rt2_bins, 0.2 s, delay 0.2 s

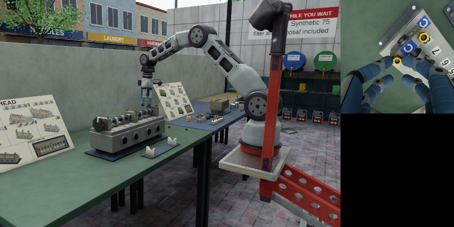R 970 -77 198, 4 5 -100, -73 68 0, 13, tips 19 -14 146, 18 15 147, -18 15 146, -18 -15 147. Base. Camera 56 1088 441, 53 -83 -20, -84 -54 2

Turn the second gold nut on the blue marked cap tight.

0 128 128 128 128 128 128 231 128 126 128 128 129 127 128 126 128 128 130 128 128 128 128
